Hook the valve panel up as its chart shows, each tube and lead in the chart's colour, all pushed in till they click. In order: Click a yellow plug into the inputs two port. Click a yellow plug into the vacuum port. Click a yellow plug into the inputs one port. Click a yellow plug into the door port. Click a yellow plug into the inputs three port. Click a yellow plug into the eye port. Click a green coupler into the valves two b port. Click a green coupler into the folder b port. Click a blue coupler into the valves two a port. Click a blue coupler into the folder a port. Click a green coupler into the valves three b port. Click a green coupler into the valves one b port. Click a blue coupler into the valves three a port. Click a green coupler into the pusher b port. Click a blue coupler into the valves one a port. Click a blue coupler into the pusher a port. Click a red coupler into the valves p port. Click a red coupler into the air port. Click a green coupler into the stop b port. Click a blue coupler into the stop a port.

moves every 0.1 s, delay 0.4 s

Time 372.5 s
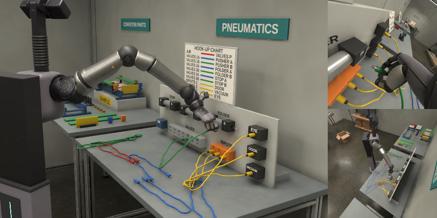C513 R553616631530594516546500411003t512528590i516547592m505538552r492536547e464537636

hold
hold
hold
hold
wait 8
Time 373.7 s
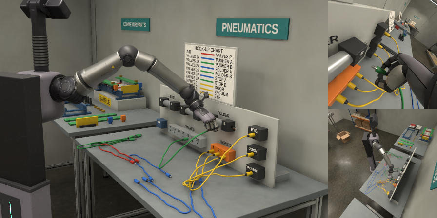C513 R553616631530594516546500411003t512528590i516547592m505538552r492536547e464537636

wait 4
R501499502500501500500
R503499502500503499500
R504500503500504499500
R505501503500504498500
R505501503500504498500
R505500503501504498500
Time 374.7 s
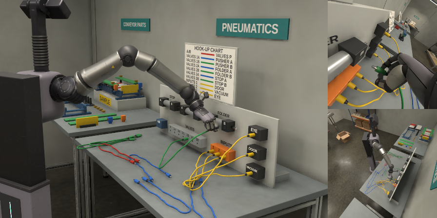C513 R554616632530594516545500411003t512528590i516547592m505538552r492536547e464537636

R505500503501504498500
R505500503501504498500
R505501503500504498500
R505501503500504499500
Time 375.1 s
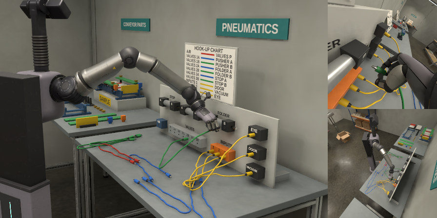C513 R556616632533593514541499409003t512527590i516547592m505538552r492536547e466539638

R505500503
R505499503
R505499504500500499500
R505499504
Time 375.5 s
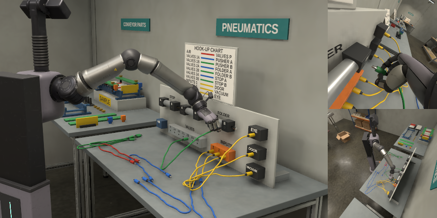C513 R558617633536592513536499407003t512527590i516547592m505538552r492536547e467542640

R504499504
R504499503
R503498503
R502497503
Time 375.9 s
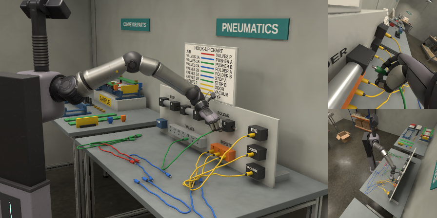C513 R560617634536592513535499406003t512527590i516547592m505538552r492536547e468544640

R502496503t502512494i502489494m500500501
R502496503t503514493i502488493
R502497503t504516491i503486491
R503497504t504518490i503484489
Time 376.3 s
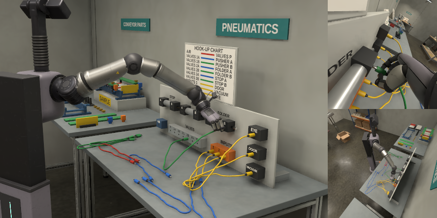C513 R562617635536592513535499406003t512527590i516547592m505538552r492536547e469546641

Rt505519488i504482487
Rt505521487i504480485
Rt506522486i505478483
Rt507522486i506478482
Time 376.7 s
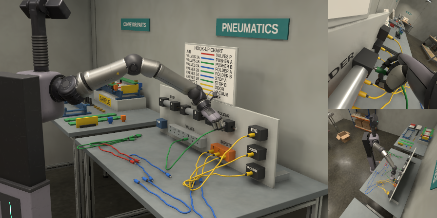C513 R562616636536592513534499406002t511528589i516547592m505538553r492536547e469546641

Ri505477482
Rt507522486
hold
hold
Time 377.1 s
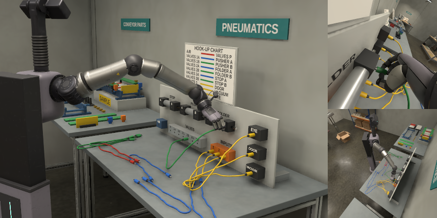C513 R563616636536592513534499406000t511530588i516547592m505538553r492536547e469547641

hold
hold
R502498507
R503497511501499498500
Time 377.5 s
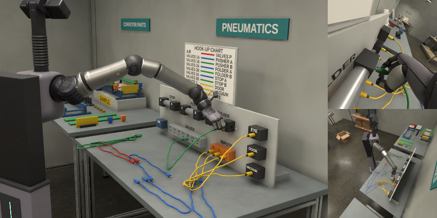C513 R563616636536592513534499406000t511530589i516547592m505538553r492536547e469547641

R505497513
R506497514501499497500
R507497514
R508498515
R507498515t507522487i506476480
R505497512
